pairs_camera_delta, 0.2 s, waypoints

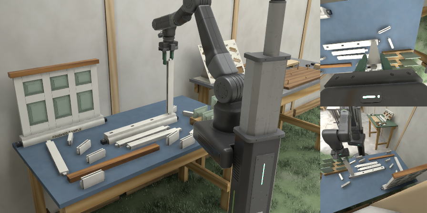R 47 -264 1873, -1 92 39, 79 -23 57, 39. Base. Camera 821, 0 -93 -37

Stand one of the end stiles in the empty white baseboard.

position x=+0 y=+8 z=+3 grip=-9
